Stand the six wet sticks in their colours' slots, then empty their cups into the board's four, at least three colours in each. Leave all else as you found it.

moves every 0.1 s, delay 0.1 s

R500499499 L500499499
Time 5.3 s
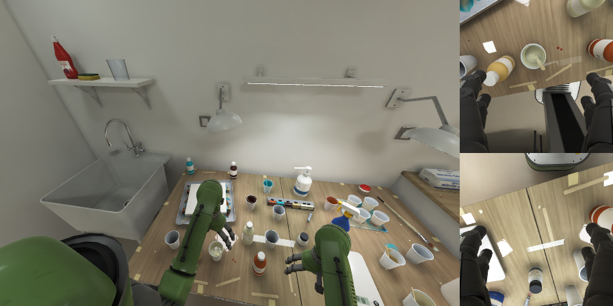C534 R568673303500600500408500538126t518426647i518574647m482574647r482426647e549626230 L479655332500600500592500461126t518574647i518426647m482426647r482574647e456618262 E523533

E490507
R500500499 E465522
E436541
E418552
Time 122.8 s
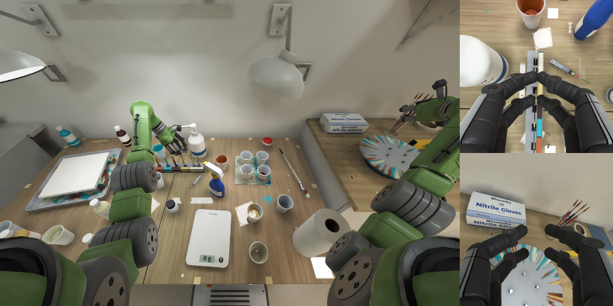C548 R670579376536550579588453490022t518481646i518519646m482519646r482481646e594582282 L434644382542591500500500400000t518507646i518495646m482493646r482507647e427594307 E500548

L499517498i500503498
L500515498t500498499
L500513499
L499508499
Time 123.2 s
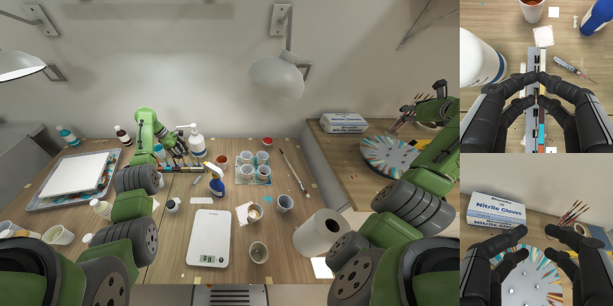C548 R670579376536550579588453490022t518481646i518519646m482519646r482481646e595582282 L434652382542591500500500400000t518507646i518494646m482493646r482507647e427597307 E500548

hold
hold
hold
hold
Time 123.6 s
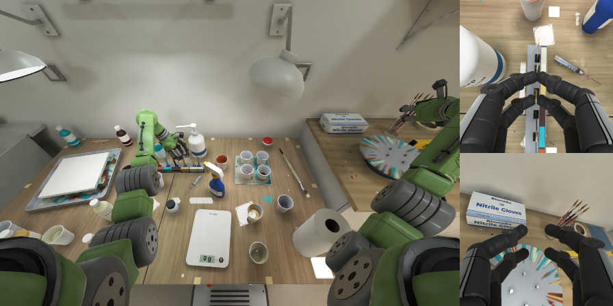C548 R670579376536550579588453490022t518481646i518519646m482519646r482481646e595582282 L434652382542591501500500400000t518507646i518494646m482493646r482507647e427598307 E500548

hold
hold
Li500503499
Lt500502500i500499500m500500499r500499499
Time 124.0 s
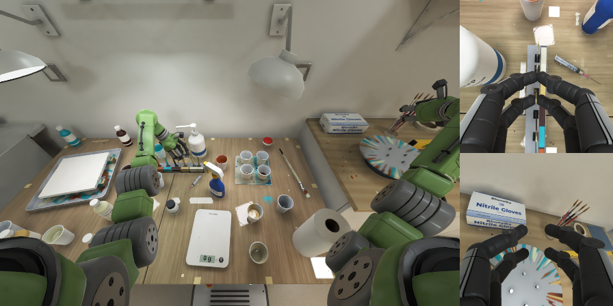C548 R670579376536550579588453490022t518481646i518519646m482519646r482481646e594582282 L434652382542591501500500400000t518507646i518494646m482493646r482507647e427598307 E500548

Lt500508501i500491501m500493501r500506500
Lt500512501i500486501m500489501r500511500
Li500487501m500489501r500511500
Lm500493500
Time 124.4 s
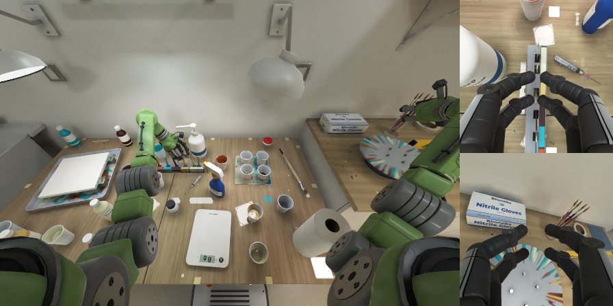C548 R670579376536550579588453490022t518481646i518519646m482519646r482481646e595582282 L434652382542591501500500400019t518518647i518483647m482484647r482516646e427598307 E500548

Li500497500
hold
Lt500499500i500501500
hold
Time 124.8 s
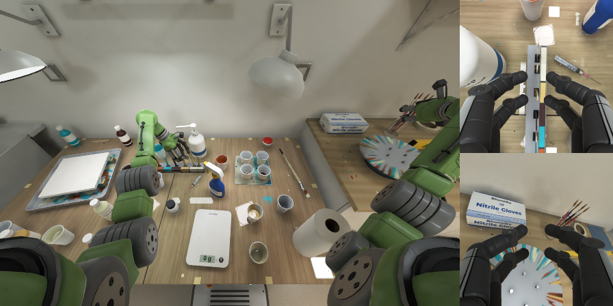C548 R670579376536550579588453490022t518481646i518519646m482519646r482481646e595582282 L434652382542591501500500400023t518520647i518480647m482481646r482519646e427598307 E500548

hold
L496488499t500506500i500494500m500494500r500506500
L494476499t500512500i500488500m500489500r500511500
L504474499500498498500t500516500i500483500m500484500r500516500
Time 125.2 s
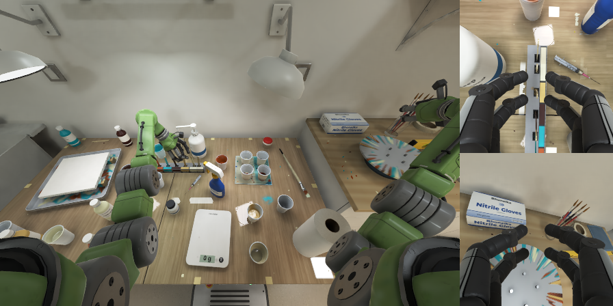C548 R670579376536550579588453490022t518481646i518519646m482519646r482481646e595582282 L432647382542591501500501400032t518524647i518477647m482477646r482524646e426595307 E500548

L520481498500495497500t500518500i500482500m500482500r500518500
L539495499500493495500t500518500i500481500m500481500r500519500
L553507500501492494500t500517500i500482500m500481500r500518500
L558513500501491493500m500487500r500513500
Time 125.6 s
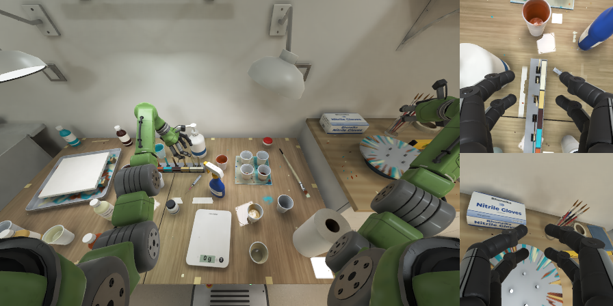C548 R670579376536550579588453490022t518481646i518519646m482519646r482481646e595582282 L448645383547588506510501401075t518546647i518455647m482455647r482545647e433598303 E500548

L558513500501490493500
L552512500501491493500
L544510499501493494500
L531507499501495496500
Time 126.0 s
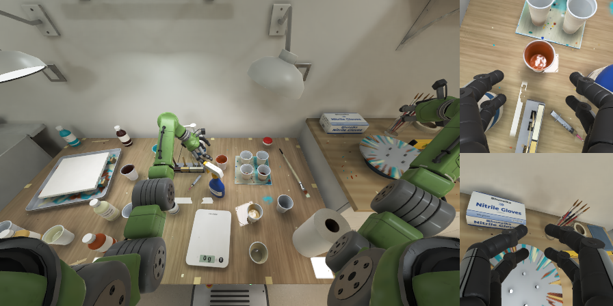C548 R670579376536550579588453490022t518481646i518519646m482519646r482481646e594582282 L471650383554583513523500403087t518552647i518449647m482448647r482552647e441605298 E500548

L519505499500497497500
Re500499501 L509502499500498498500e503507500
hold
hold
